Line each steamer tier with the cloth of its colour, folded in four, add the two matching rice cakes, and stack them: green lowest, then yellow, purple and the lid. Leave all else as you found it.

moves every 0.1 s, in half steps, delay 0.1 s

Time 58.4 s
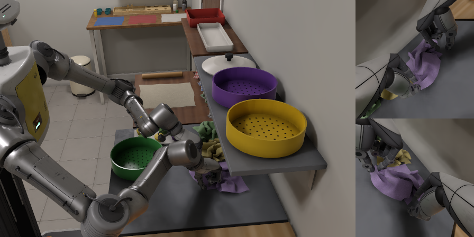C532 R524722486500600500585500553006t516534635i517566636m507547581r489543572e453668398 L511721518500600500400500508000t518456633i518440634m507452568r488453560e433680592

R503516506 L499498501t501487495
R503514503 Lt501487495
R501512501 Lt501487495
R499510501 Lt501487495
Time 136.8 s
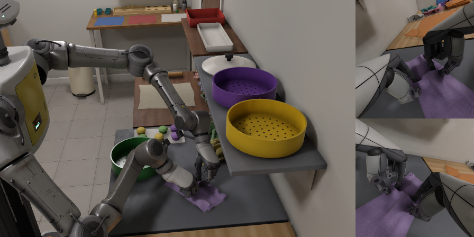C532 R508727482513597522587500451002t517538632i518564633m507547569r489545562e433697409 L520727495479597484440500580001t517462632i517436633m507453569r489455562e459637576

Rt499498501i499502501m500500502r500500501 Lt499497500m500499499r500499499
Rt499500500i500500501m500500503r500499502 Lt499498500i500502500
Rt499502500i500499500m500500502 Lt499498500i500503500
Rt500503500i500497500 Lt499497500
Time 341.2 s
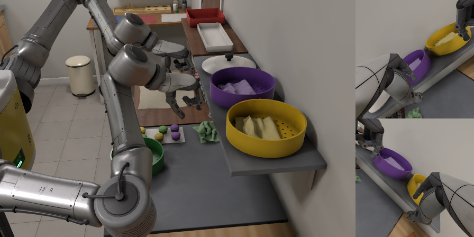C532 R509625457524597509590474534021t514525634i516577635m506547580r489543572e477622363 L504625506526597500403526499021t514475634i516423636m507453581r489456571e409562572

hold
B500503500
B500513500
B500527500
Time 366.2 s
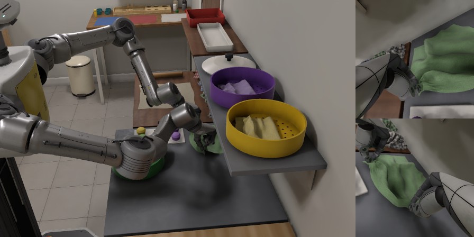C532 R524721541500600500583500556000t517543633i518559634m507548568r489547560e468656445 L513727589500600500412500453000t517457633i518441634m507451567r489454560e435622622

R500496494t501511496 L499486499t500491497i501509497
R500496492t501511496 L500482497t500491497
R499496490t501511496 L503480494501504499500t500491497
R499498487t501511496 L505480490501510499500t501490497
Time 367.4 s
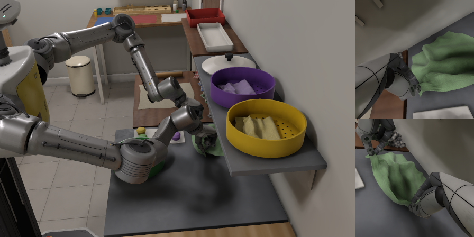C532 R525721536500600500583500556000t517543633i518559634m507548568r489547560e468656441 L515721585500600500407500463000t517457633i518442634m507451567r489454560e435618622

Rt501511496 Lt500490496
Rt501511496 L497498497t500489497
R497496497t501511496 Lt500489497
Rt501511496 L497498497t500489497
R497498497t501511496 Lt500490496
Rt501511496 Lt500490496
Rt501511496 Lt500490496i501511496
Rt501511496 Lt500490496
R499498487t501511496 L498496489t501490496e510496491
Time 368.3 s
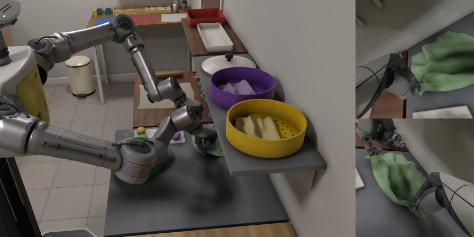C532 R525721536500600500583500556000t517543633i518559634m507548568r489547560e468656440 L515721585500600500407500463000t517456633i518441634m507451567r489454560e435618622

R506496459501498499500t501511496 L499496460501502499500t501489496e521502478
R512496435502498496500t501511496 L500496435502504496500t501489496e528508472
R511498423t501511496 L498498423t501489496e530512468
R509494427500496497500t501511496 L498494423500502497500t501489496e531508466
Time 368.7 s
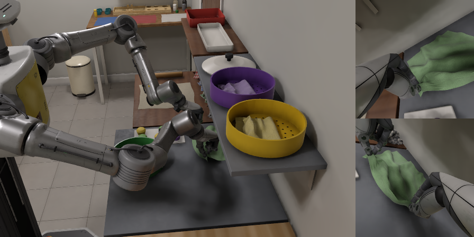C532 R527720527502600500583498556000t517543633i518559634m507548568r489547560e468656433 L516720576502600500407502464000t517457633i518442634m507451567r489454560e438618619

R505498428500496497500t501511496 L492498426501504499500t501489496
R506492430500496497500t501511496 L492494426502502496500t501489496
R502498428502496496500t501511496 L487496423503498494500t501489496
R499496428503494494500t501511496e488492436 L483494421503496494500t501489496e534514454
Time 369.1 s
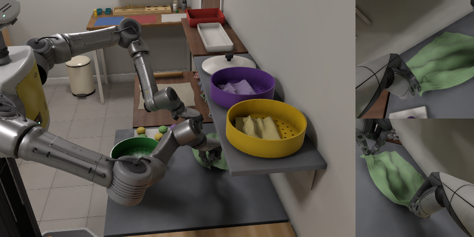C532 R529720512504600501581496559000t517543633i518559634m507548568r489547560e467655420 L515720561504600501406504466000t517457633i518442634m507451567r489454560e443620612

R497494428503494494500t501511496 L476492419503494494500t501489496e535512449
R494492427502494496500t501511496 L471492421502494493500t501489496e531512451
R492490429502494496500t501511496 L469492421502494493500t501489496e529516449
R492486432503492494500t501511496 L470488422503494494500t501489496e531512442
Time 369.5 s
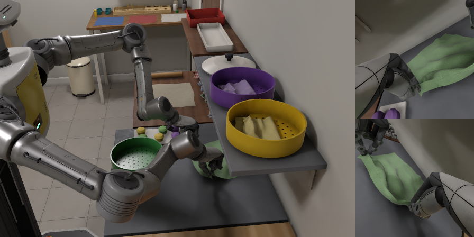C532 R528719497508600503578492562000t517543633i518559634m507548568r489547560e463654405 L510719544508600503408509462000t517457633i518442634m507451567r489454560e449623603

R486488431505492493500t501511496 L467488422503492494500t501489496e532512436
R486482431505492493500t501511496 L466482420505492493500t501489496
R484478431505492493500t501511496 L463476420506492492500t501489496
R482472433506492492500t501511496 L461472422506492492500t501489496
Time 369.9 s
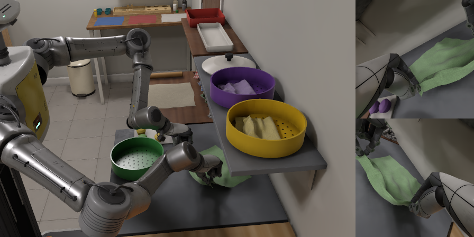C532 R526715481514599507573485567000t517543633i518559634m507548568r489547560e455650386 L503715526514599507411515457000t517457633i518442634m507451567r489454560e457626587

R479468435506492492500t501511496 L460468426506492492500t501489496e524504425
R479464441505492493500t501511496 L461466430506492492500t501489496e521498425
R477460448505492493500t501511496 L462460434505494493500t501489496e518492427
R478452452505492493500t501511496 L462452440506494495500t501489496e513492434
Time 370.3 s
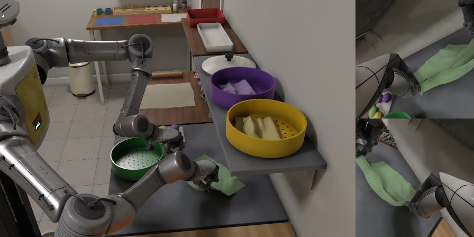C532 R523709470518598511569479569000t517543633i518559634m507548568r489547560e449646376 L496709512519598511415522453000t517457633i518442634m507451567r489454560e460626575

R478442455506492495500t501511496 L462442446507494493500t501489496e510490437
R478434458507492493500t501511496 L463436450506492492500t501489496e509472435
R476436465506492492500t501511496 L464436454506492492500t501489496e507442427
R477434469505492493500t501511496 L468432459506494495500t501489496e501418424
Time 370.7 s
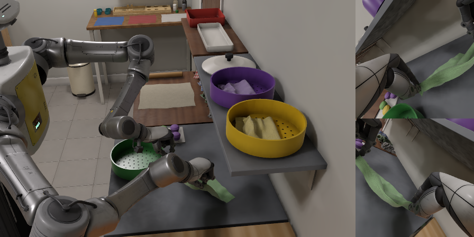C532 R518697460523596517563472572000t517543633i518559634m507548568r489547560e441637365 L488697501523596516418528450000t517457633i518442634m507451567r489454560e463622562

R482430474503494497500t501511496 L472430466506496497500t501489496e494400430
R483430478503494497500t501511496 L475430472503496497500t501489496e485394433
R484430482501494499500t501511496 L476430476503496497500t501489496e478394439
R484428485501496499500t501511496 L478426479t501489496e469394445
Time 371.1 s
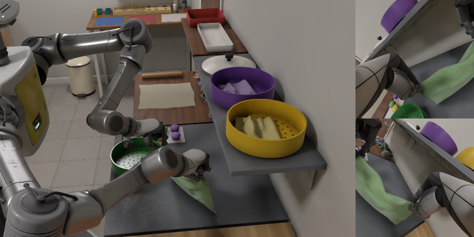C532 R515683455525595520559468574000t517543633i518559634m507548568r489547560e435625359 L483683494526595520421533448000t517457633i518442634m507451567r489454560e462603547

R485424489501496499500t501511496 L481424482503496500500t501489496e461392451
R488436492501496499500t501511496 L484434488503496500500t501489496e461410460
R492462497t501511496 L490462495t501489496e477450480
Rt501511496 L497488500t501489496
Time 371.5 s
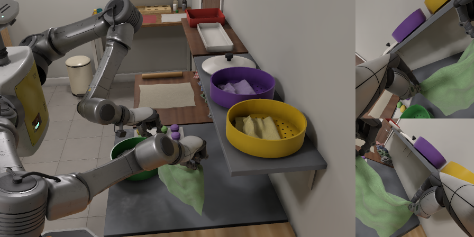C532 R513669452526594522557466575000t517543633i518559634m507548568r489547560e430612357 L480669490526594522422534447000t517457633i518442634m507451567r489454560e454581537

Rt501511496 Lt501489496
R500500503t501511496 L500500503t501489496
Rt501511496 Lt501489496
Rt501511496 Lt501489496
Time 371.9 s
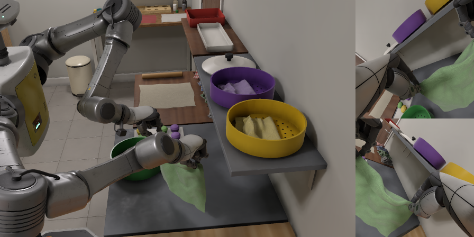C532 R513669452526594522557467575000t517543633i518559634m507548568r489547560e430610357 L480669490525594522422534447000t517457633i518442634m507451567r489454560e453579537

R494496505t501511496 L496496504t501489496
Rt501511496 L495498507t501489496
Rt501511496 Lt501489496
Rt501511496 Lt501489496
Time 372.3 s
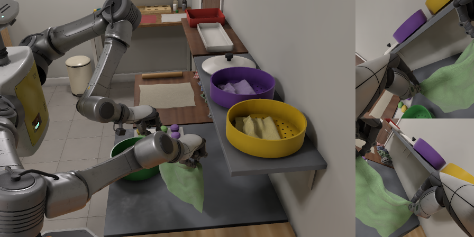C532 R512668452526594522557467575000t517543633i518559634m507548568r489547560e430610357 L479669491526594522422534447000t517457633i518442634m507451567r489454560e453579537

Rt501511496 Lt501489496
Rt501511496 L497498500t501489496
Rt501511496 Lt501489496
Rt501511496 Lt501489496
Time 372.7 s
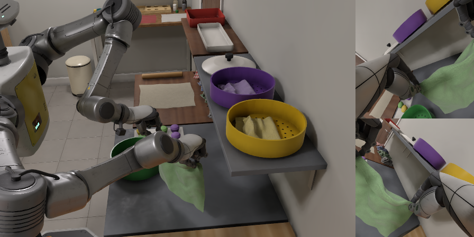C532 R512668452526594522557467575000t517543633i518559634m507548568r489547560e430610357 L480669491526594522422534447000t517457633i518442634m507451567r489454560e453579537

Rt501511496 Lt501489496
Rt501511496 Lt501489496
Rt501511496 Lt501489496
Rt501511496 Lt501489496
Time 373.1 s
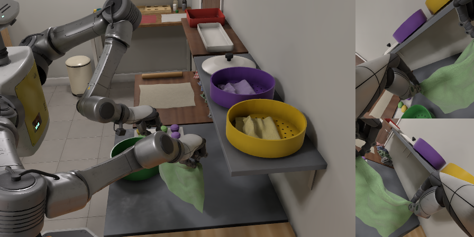C532 R513669452526594522557467575000t517543633i518559634m507548568r489547560e430610357 L480669491526594522422534447000t517457633i518442634m507451567r489454560e453579537

Rt501511496 Lt501489496
Rt501511496 Lt501489496
Rt501511496 Lt501489496
Rt501511496 Lt501489496
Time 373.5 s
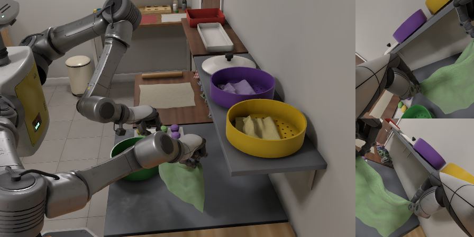C532 R513669452526594522557467575000t517543633i518559634m507548568r489547560e430610357 L480669491526594522422534447000t517457633i518442634m507451567r489454560e453579537

Rt501511496 Lt501489496
Rt501511496 Lt501489496
Rt501511496 Lt501489496
R500508503t501511496 L500508506t501489496
R507524505500500497500t501511496 L502524509500500497500t501489496
R515536505t501511496 L508536512t501489496
R521542505501500499500t501511496 L513540515501500499500t501489496
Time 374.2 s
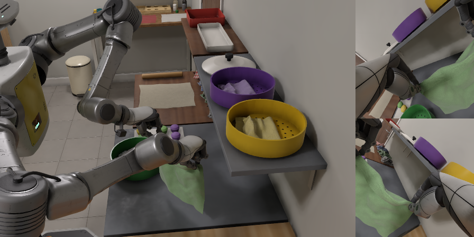C532 R513671453526594522556466575000t517543633i518559634m507548568r489547560e431613357 L480671491526594523422534447000t517457633i518442634m507451567r489454560e454580537

R524540508503500497500t501511496 L517540519503500497500t501489496
R525536515504502496500t501511496 L519536521503500494500t501489496
R526534520506502495500t501511496 L524534524503500494500t501489496
R528534526506504495500t501511496 L530534527503500494500t501489496e508524503
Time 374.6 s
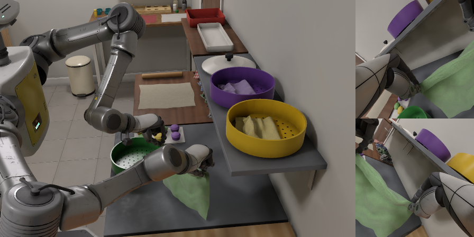C532 R519679454528593524556464575000t517543633i518559634m507548568r489547560e435622359 L484680495528593524423537448000t517457633i518442634m507451567r489454560e456587537

R531534531504504496500t501511496 L532534530503500494500t501489496
R534534534504504496500t501511496 L534532531503500494500t501489496
R534532534505502493500t501511496 L535534533504500496500t501489496
R534534534t501511496 L535536533504500496500t501489496
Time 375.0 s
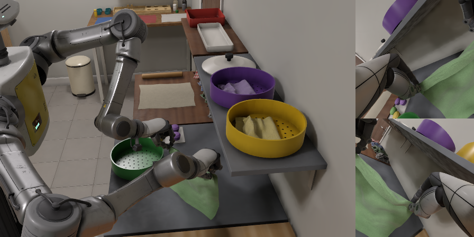C532 R526687460531591527557460572000t517543633i518559634m507548568r489547560e440634364 L491687500531591527425541448000t517457633i518442634m507451567r489454560e458592538

R535536533503500494500t501511496 L535536533503502494500t501489496
R536536534504500496500t501511496 L535536533t501489496
R536536534503500494500t501511496 L536536534502500496500t501489496e514550533
R536534534503502494500t501511496 L536536534503500494500t501489496e513556529
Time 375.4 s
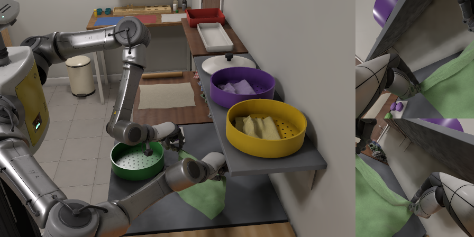C532 R534695467533590529555456571000t517543633i518559634m507548568r489547560e445645371 L500695507534590529425544450000t517457633i518442634m507451567r489454560e460598541

R539536535t501511496 L538538536t501489496e510548529
R541538536t501511496 L541538536t501489496e508552533
R542536538t501511496 L543538539t501489496e508560544
R541540539t501511496 L543538539t501489496e505566547
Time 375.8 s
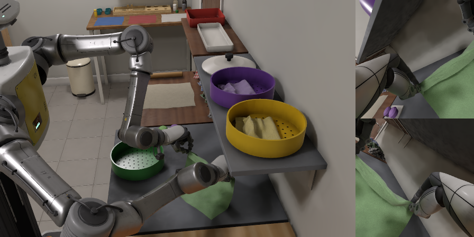C532 R543703474535588531555454570000t517543633i518559634m507548568r489547560e450653381 L508703514535588531426546451000t517457633i518442634m507451567r489454560e462608548

R536532534t501511496 L536532534t501489496e502558544
R527524524t501511496 L526526525t501489496e501546531
R511506512499500501500t501511496 L511510512496500501500t501489496e500534527
R493498498493500507500t501511496 L492500497493500507500t501489496e499524528
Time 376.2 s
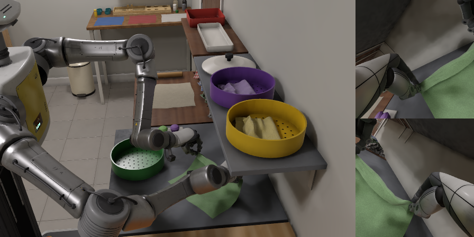C532 R551710481535589530555454570000t517543633i518559634m507548568r489547560e456657391 L517710521535588531426546451000t517457633i518442634m507451567r489454560e463619557

R479490486488500511500t501511496 L479492486488500511500t501489496
R470490479487500515500t501511496 L471490480488500514500t501489496
R467492476486500518500t501511496 L470490476485500516500t501489496
R470494479483500520500t501511496 L471494477482500519500t501489496
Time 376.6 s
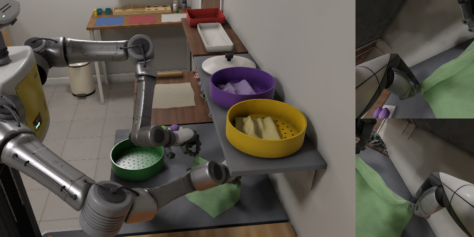C532 R548710478529593524558463573000t517543633i518559634m507548568r489547560e458648390 L514710518529593525423537448000t517457633i518442634m507451567r489454560e463621562

R473498482482500522500t501511496 L474498480482500522500t501489496
R474498483480500523500t501511496 L475500482482500522500t501489496
R480498483484500518500t501511496 L482500486485500516500t501489496
R489496491t501511496e518440529 L489498494t501489496e501502510
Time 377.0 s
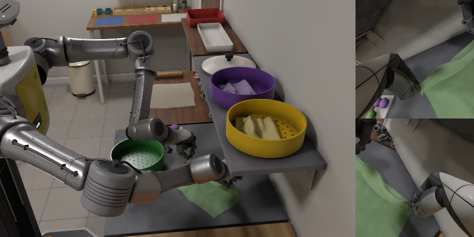C532 R542710473515598513562481576000t517543633i518559634m507548568r489547560e462630391 L508710513514598513419519444000t517457633i518442634m507451567r489454560e462619566

Rt501511496e510472520 L494498497497502503500t501489496e500498503
Rt501511496 L497498500t501489496e501494499
Rt501511496 Lt501490496e500498497
R496498504499500501500t501511496 Lt501489496
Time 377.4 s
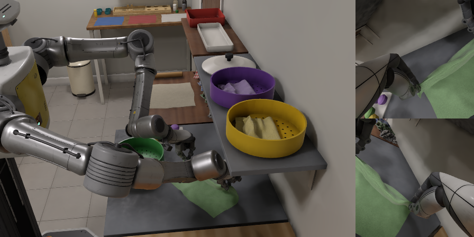C532 R541710471511599509563486576000t517543633i518559634m507548568r489547560e464622393 L506710511511599509418514444000t517457633i518442634m507451567r489454560e462619567

Rt501511496 Lt501489496
Rt501511496 Lt501489496
Rt501511496 Lt501489496
R496498501t501511496 Lt501489496
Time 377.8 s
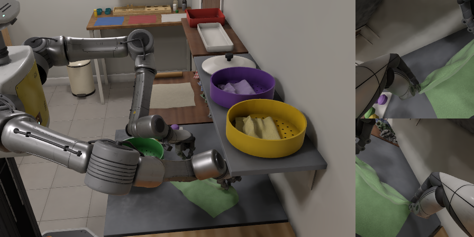C532 R541710472510599509563487576000t517543633i518559634m507548568r489547560e464621394 L506710512511599509418514444000t517457633i518442634m507451567r489454560e462618567

Rt501511496 L499498501t501490496
Rt501511496 L500500503500498500500t501490496
Rt501511496 Lt501490496
Rt501511496 Lt501489496
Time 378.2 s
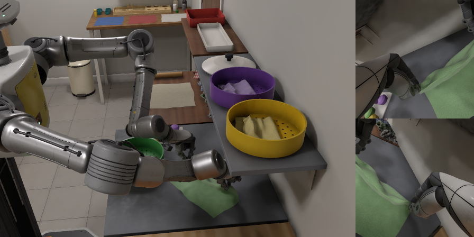C532 R541710472510599509563487577000t517543633i518559634m507548568r489547560e464621394 L507711512511599509419514444000t517457633i518442634m507451567r489454560e462618567

Rt501511496 Lt501489496
Rt501511496 Lt501489496
R496500501t501511496 L496498498t501489496
R489504494496498504500t501511496 L493502490496500504500t501489496
R481508488494496508500t501511496e511462525 L488508481491500508500t501489496
R478508485491498511500t501511496 L486512478491500511500t501489496
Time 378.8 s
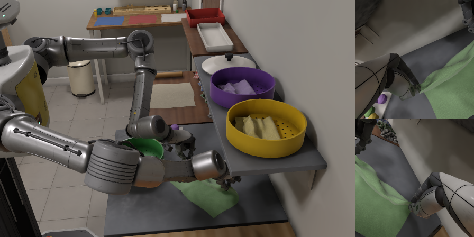C532 R540711471509599508563488577000t517543633i518559634m507548568r489547560e465620394 L506711511510599508419512443000t517457633i518442634m507451567r489454560e462619567

R477514483489498512500t501511496 L484514477491500511500t501489496
R478518482488498511500t501511496e517450552 L484518474491500511500t501489496
R480520481488496508500t501511496e512474537 L487522474491500511500t501489496
R477526483488496508500t501511496e509500522 L489524475491500511500t501489496
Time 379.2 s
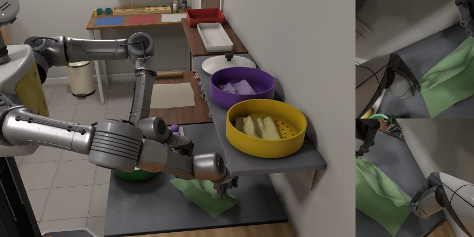C532 R537714466502600502562498579000t517543633i518559634m507548568r489547560e467611400 L503714505502600502418502443000t517457633i518442634m507451567r489454560e462622566

R479524489488496508500t501511496e508518512 L491524478491502511500t501489496
R483524493491494505500t501511496 L492524485t501489496
R487522498497494503500t501511496 L496522493t501489496
R493518501501496499500t501511496 L500518497500500497500t501489496
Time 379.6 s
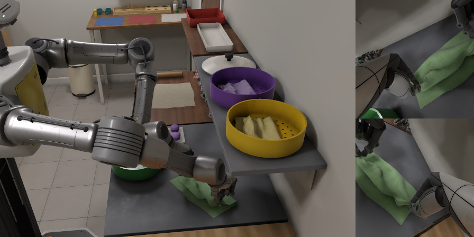C532 R534720463496600495559506581000t517543633i518559634m507548568r489547560e468612402 L501720500494600497418493443000t517457633i518442634m507451567r489454560e462626564

R493516501501496499500t501511496 L499516499t501489496
Rt501511496 Lt501489496
Rt501511496 Lt501489496
R497498503t501511496 Lt501489496
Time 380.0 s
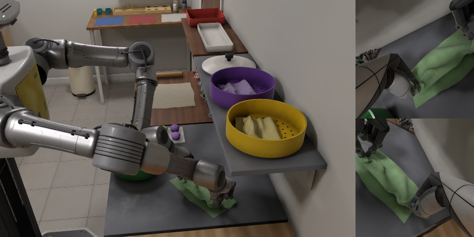C532 R533723463496600496556506582000t517543633i518559634m507548568r489547560e468615401 L502724499495600497418494443000t517457633i518442634m507451567r489454560e462629563

Rt501511496 Lt501489496
Rt501511496 Lt501489496
Rt501511496 L499500501t501489496
Rt501511496 Lt501489496
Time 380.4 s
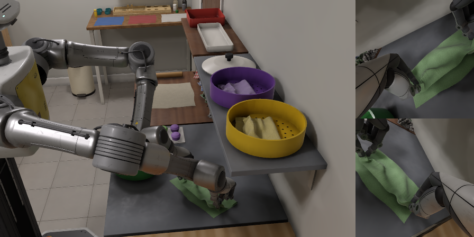C532 R533723463497600495556506582000t517543633i518559634m507548568r489547560e468616401 L502723499495600497418494443000t517457633i518442634m507451567r489454560e462629563

Rt501511496 Lt501489496
R494498505t501511496 Lt501489496
Rt501511496 Lt501489496
Rt501511496 Lt501489496
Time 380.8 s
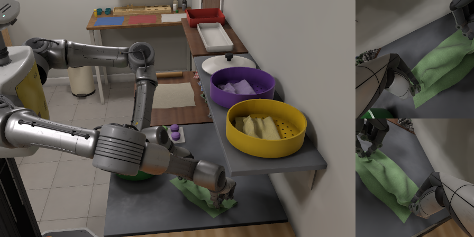C532 R533723463497600495556506582000t517543633i518559634m507548568r489547560e468616401 L502724499495600497418494443000t517457633i518442634m507451567r489454560e462629563

Rt501511496 Lt501489496
Rt501511496 Lt501489496
R497502497502504496500t501511496e499512496 L496502501503496497500t501489496
R496510496506508492500t501511496e491524478 L496508501506494492500t501489496
R489514497509506495500t501511496e490532474 L496512498506494492500t501489496
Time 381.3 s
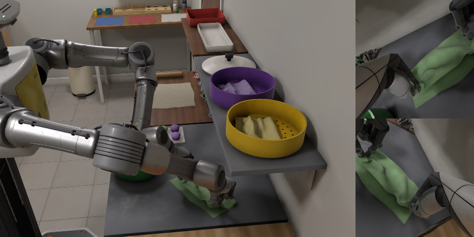C532 R533724463498600496557505582000t517543633i518559634m507548568r489547560e468616401 L502724500496600497418495443000t517457633i518442634m507451567r489454560e462630562

R486510499t501511496e495524486 L496508498503496494500t501489496
R490508504t501511496e503512500 L496508498t501489496
R493504504t501511496 L497506503t501489496
R494502503t500509497i501491497m500500501r500499501 Lt500491497i501508497m500500501r500500501
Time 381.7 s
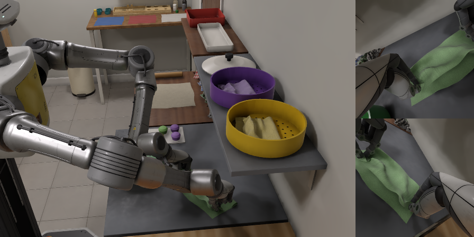C532 R532726462500600500559500580000t517543633i518559634m507548568r489547560e466621397 L501726499500600500420500440000t517457633i518442634m507451567r489454560e462632559

R493500498t499501499i500498499m500499505r500498504 L494500500t499499499i500501499m500501505r500501505
R490500495t499495501i499504501m500499510r500499506 L492502497t499505501i499495501m500502510r500501506
R490498495t498489501i499510501m500500507r500497508 L492502497t498511501i498489501m500501507r500503508
R489498497t499492501i499507501m500500504r500498507 L492500497t499508502i499492502r500502507
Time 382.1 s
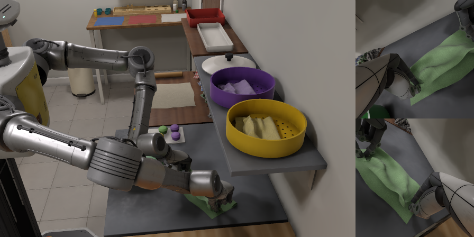C532 R532727462500600500559500581000t517542633i518559634m507547573r489545564e466621396 L501727499500600500420500440000t517458633i518441634m507453572r489455564e462632559

R489498497t498490501i499507500m500500502r500499505 L490500498t498511501i498488501m500500502e500498492
R492500497t499496500i499502500m500500502 L492500500t500504500i499492501m500500502
R492500497t499494500i500504500m499500502 L493502498t499505500i498489501m500500502
R490500498i500503500m499500502 L493502498t500501500i499493501m499500502
